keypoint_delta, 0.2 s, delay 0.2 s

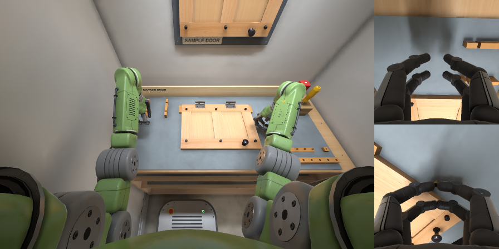R 409 636 410, 0 100 0, 65 0 -76, 3, tips 19 -10 131, 18 9 131, -18 6 130, -18 -6 130. L -220 587 429, 0 100 0, 0 0 100, 22, tips 19 19 146, 18 -19 147, -18 -20 147, -18 20 146. Base. Head 0 56. Camera 689, 0 83 56, 100 0 0

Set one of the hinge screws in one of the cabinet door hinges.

R459498549497499493498499508t500504498i500494497m500497498r500503498 L500500500500500504500500495t500500500i500500501m500500500r500500500
